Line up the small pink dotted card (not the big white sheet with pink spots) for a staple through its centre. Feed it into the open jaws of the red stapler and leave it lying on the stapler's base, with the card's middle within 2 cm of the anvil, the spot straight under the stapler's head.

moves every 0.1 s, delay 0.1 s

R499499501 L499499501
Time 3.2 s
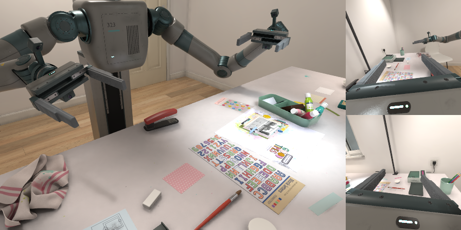C529 R464549355582507444444526421128e325561401 L576536451440507420420498560128e575586554

R499497501 L499497501
R499491501e501493499 L500492501e500492499
R499483501e501486499 L500483501e500484499
R499474501e501477499 L500474501e501476498
R499468501e502471497 L499467501e502471498
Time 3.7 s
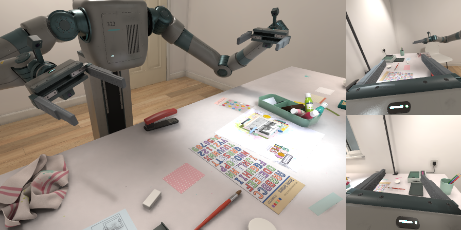C529 R464546355582507444444526421128e325559400 L577534451440507420420498560128e575584554

R500467501e502470497 L499467501e502470498
R500470501e502472498 L499469501e501471498
R500472501e501474500 L500472501e500473499
R499473501e501475500 L500473501e499473499
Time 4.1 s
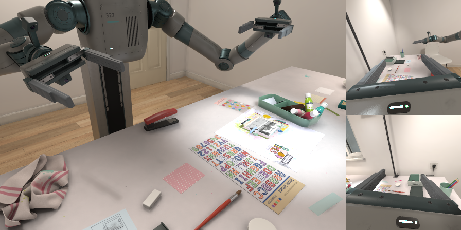C529 R464537355582507444444526421128e325549400 L576524451440507420420498560128e575575554

R499471501e501474500 L500472501e500473499
R499471501e501473500 L499472501e500473499
R499471501e501473499 L499471501e500472499
R499472501e501474500 L499472501e500473499
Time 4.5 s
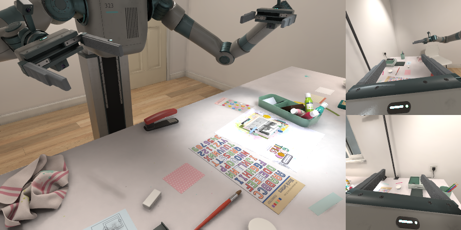C529 R464528355582507444444526421128e325541400 L577515451440507420420498560128e575566554

R499475501e501476501 L499475501e499474499
R499481501e501481502 L499481501e497478500
hold
R499495501 L500494501
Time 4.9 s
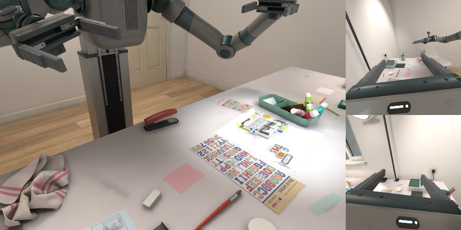C529 R464520355582507444444526421128e325532400 L576507451440507420420498560128e575558554

hold
L500498501
hold
hold
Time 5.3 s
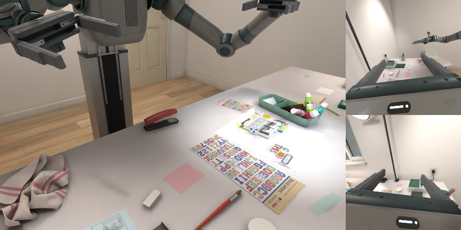C529 R464519355582507444444526421128e325531401 L577506451440507420420498560128e575556554

R508511502502500504497
R518525502505500509491
R531543501508500515500
R540555502510500520494
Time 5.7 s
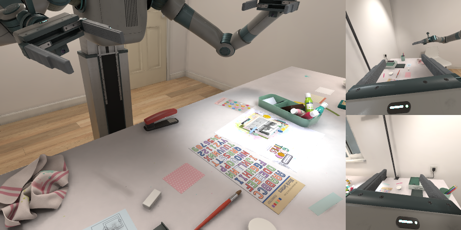C529 R467523355582513444443525422119e327532399 L576506451440507420420498560128e575556555

R546564504512500523500e567529471
R548568506513500525493e576530472
R549570507514499526500e581528475
R549570507514499526494
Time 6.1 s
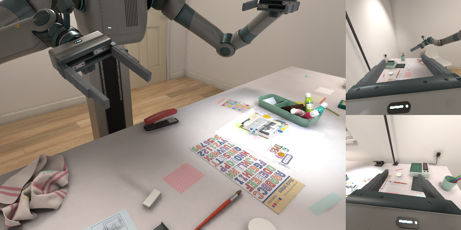C529 R479541354576536446437521425106e346540390 L577506451440507420420498560128e575556555

R548569506514499526500
R547569507514500526494
R546568507514500526500
R546568507514500526494
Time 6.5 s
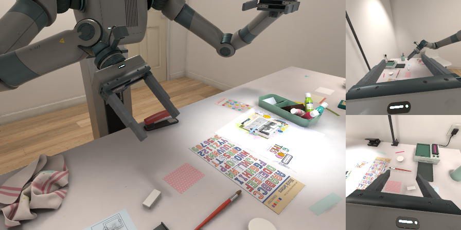C529 R495564356562564455433514428094e372547384 L577506451440507420420498560128e575556555

R545567506513500526500e590506502
R544565506513500525497e590504508
R538557506512500522500
R531547506509500518500
